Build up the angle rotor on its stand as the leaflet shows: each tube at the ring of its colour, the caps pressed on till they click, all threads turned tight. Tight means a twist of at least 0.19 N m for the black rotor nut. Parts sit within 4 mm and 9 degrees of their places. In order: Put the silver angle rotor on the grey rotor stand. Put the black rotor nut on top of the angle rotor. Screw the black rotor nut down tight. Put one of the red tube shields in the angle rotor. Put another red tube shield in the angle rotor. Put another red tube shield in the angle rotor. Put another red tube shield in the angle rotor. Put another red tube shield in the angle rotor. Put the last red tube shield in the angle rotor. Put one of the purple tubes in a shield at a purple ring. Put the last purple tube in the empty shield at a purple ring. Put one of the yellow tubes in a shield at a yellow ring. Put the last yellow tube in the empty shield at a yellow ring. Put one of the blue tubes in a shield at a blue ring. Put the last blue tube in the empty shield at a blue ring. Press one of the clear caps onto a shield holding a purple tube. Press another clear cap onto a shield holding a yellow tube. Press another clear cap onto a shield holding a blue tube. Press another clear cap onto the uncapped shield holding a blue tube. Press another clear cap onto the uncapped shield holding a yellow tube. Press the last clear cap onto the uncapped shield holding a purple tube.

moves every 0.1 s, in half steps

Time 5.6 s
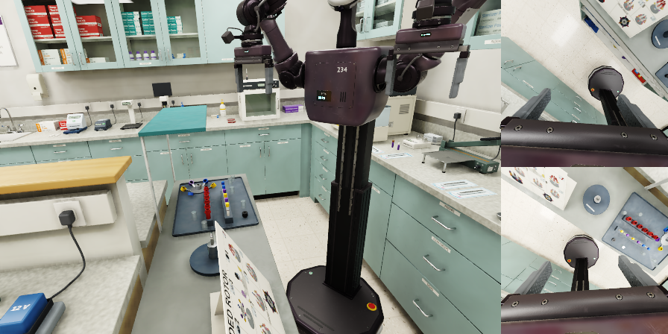C522 R503524467500600501429499570110e512453546 L589523399500600501429499570110e649456447

hold
hold
hold
hold
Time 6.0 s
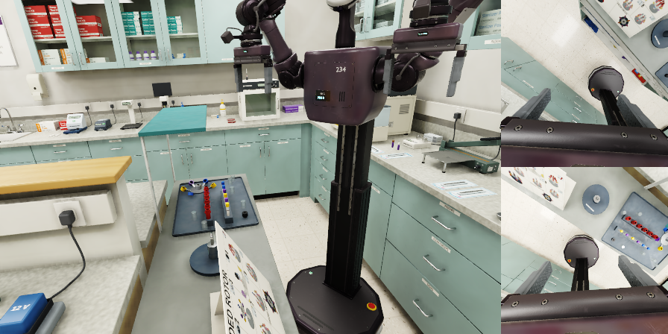C522 R502524468500600500429500570110e512453546 L589523400500600500429500570110e649456447

hold
hold
hold
hold
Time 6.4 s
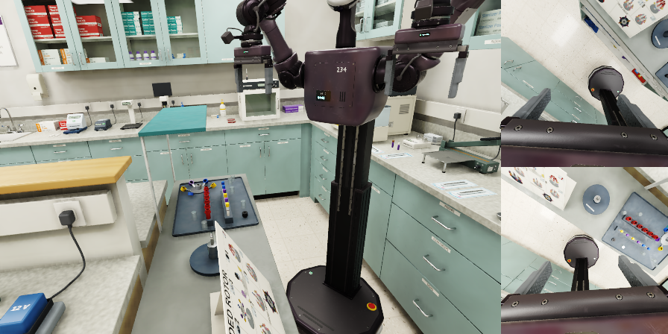C522 R502524468500600500429500570110e512453545 L589523400500600500429500570110e649456447

hold
E487501
E460504
L501500502 E426508
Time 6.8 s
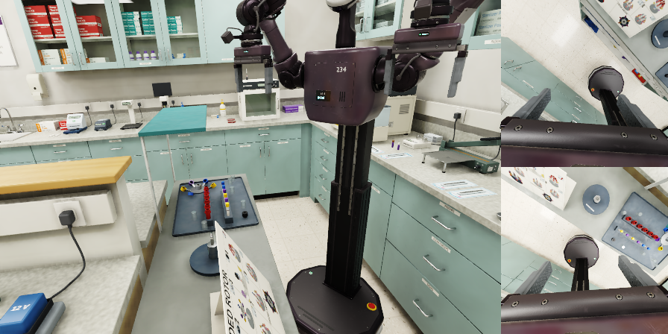C522 R502524468500600500429500570110e512453546 L589523400500600500429500570110e649456447

E397511
E380512
E380512
E397510
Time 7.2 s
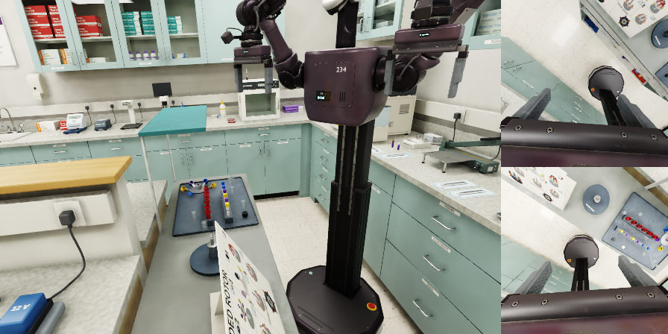C522 R502524468500600500429500570110e512453546 L589523400500600500429500570110e649456447

E428507
hold
hold
hold
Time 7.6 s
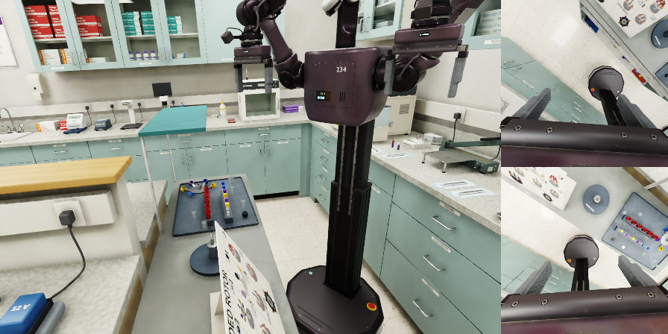C522 R502524468500600500429500570110e512453545 L589523400500600500429500570110e649456447

hold
hold
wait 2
R490524513490502503460
R479548519481504507460
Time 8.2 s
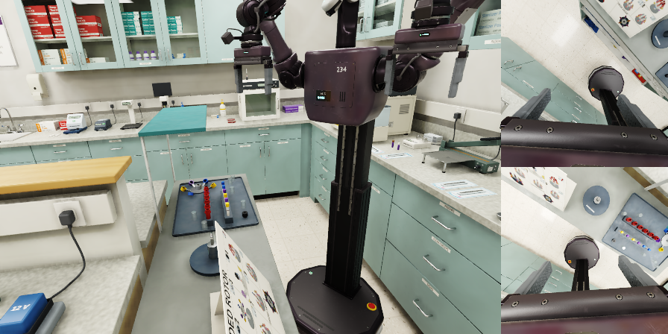C522 R502527468499600498429501571110e509455548 L589523399500600500429500570110e649456447

R468566530473508508460
R461578535466510512460e410568583
R461584537464510513461e410588583
R461584535466512512500e423598578
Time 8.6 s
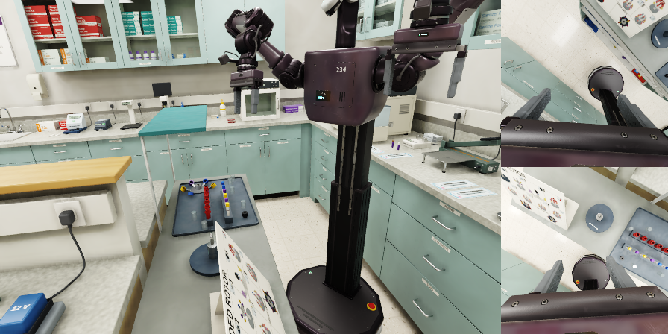C522 R494544475490596475433512574070e490469566 L589523400500600500429500570110e649456447

R463586535466514512500e433614576
R460586539468516514500e451614578
R458586545472518514500e475596579
R459584547474520515500
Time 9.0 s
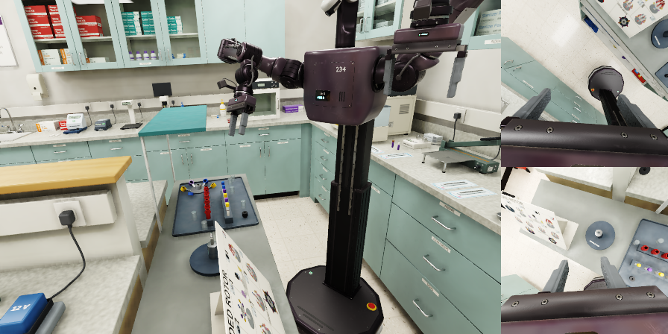C522 R486561482479588457440523576052e479492584 L589523400500600500429500570110e649456447

R461582549474522515500e503598579
R458582553476524513500e517604585
R456582557480526511500e531584583
R455578561484530512500e540562574
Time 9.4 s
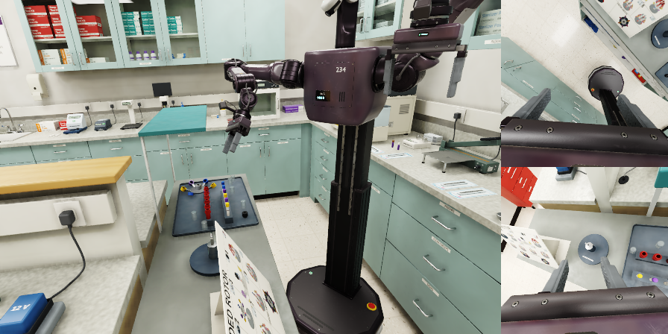C522 R475582494460575446453533582052e483513603 L589523400500600500429500570110e649456447

R455574563488534513500e541546558
R457570567492536513500
R459562567496536512500
R459552565498536512500
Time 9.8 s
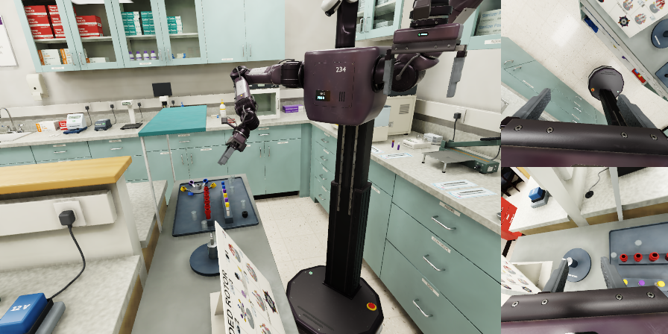C522 R467596507443568454470535589052e491520613 L589523400500600500429500570110e649456446

R461546565501536510500
R465542566503536510500
R467536566505536511500e483516477
R469530566507536509500e486520482
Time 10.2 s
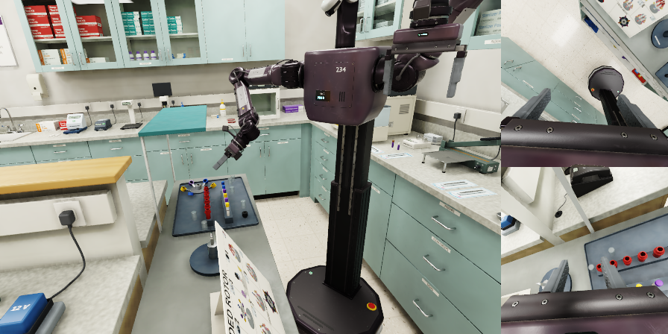C522 R457607523426563476497532595052e489522611 L589523400500600500429500570110e649456447

R471526567507536509500e485516480
R471524567507536511500e483514475
R469522566507534511500
R471522565509534509500
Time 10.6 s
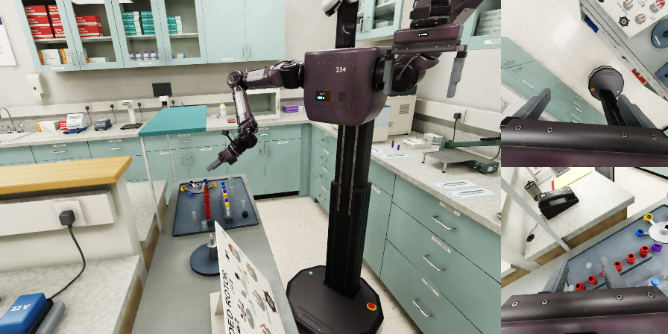C522 R450612536419559498517528594052e486525607 L589523400500600500429500570110e649456447

R476518559507530507500
R481514552507524507500
R483510548507522505500
R481512550505522505500
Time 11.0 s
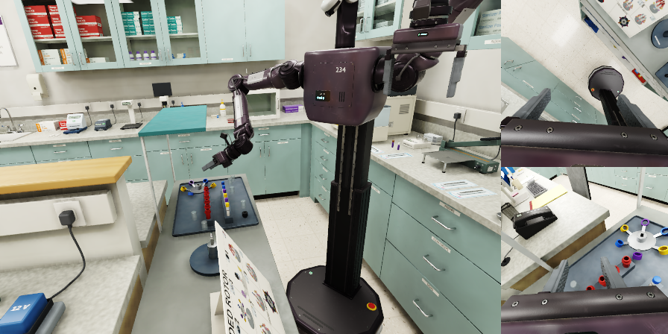C522 R444616549417553520537524590052e488530608 L589523400500600500429500570110e649456447

R478516558505524505500
R476518559505526505500
R471522565506528503500
R468524572504530503500
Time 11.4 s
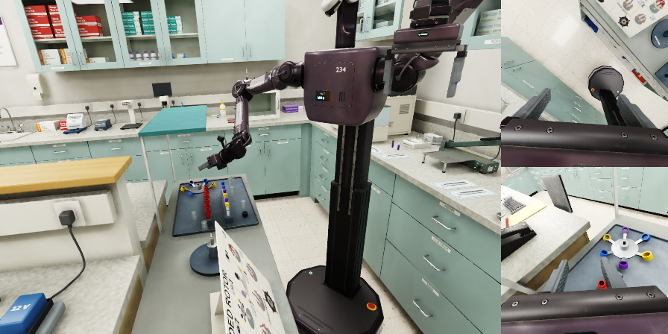C522 R438621562422549538553522582052e492539610 L589523400500600500429500570110e649456447

R465528578504530501500
R463532578501530496500e554582505
R463536580497532494500
R467542580495532489500
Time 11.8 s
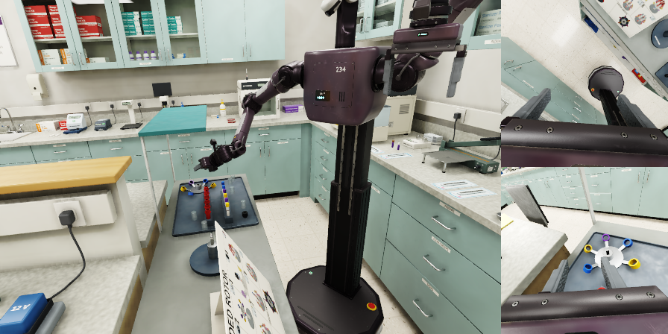C522 R429628579435551556572520566052e504555612 L589523400500600500429500570110e649456446

R465546576492530487500
R470550569486530484500
R476550559482528481500
R479548548483526479500
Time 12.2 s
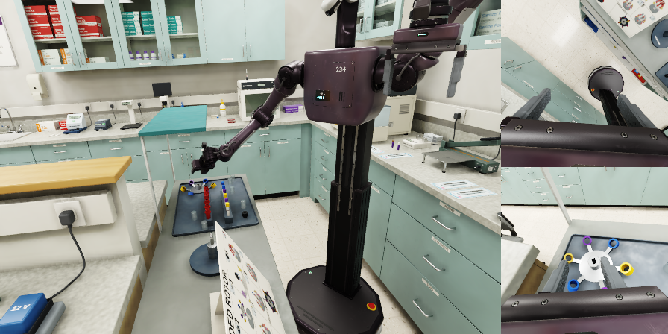C522 R423640596457564564588514546052e517572605 L589523400500600500429500570110e649456446

R482546540481524479500
R485544532478522481500
R490542527480522481500
R493532519484518484500
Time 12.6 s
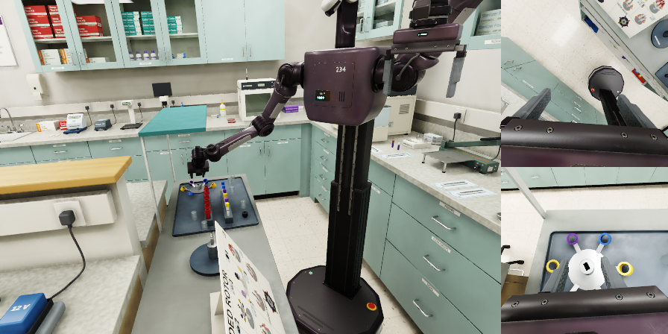C522 R420650605480578560596504527052e514579591 L588523400500600500429500570110e649456446

R496522512487512488500
R499510506493506493500
hold
hold
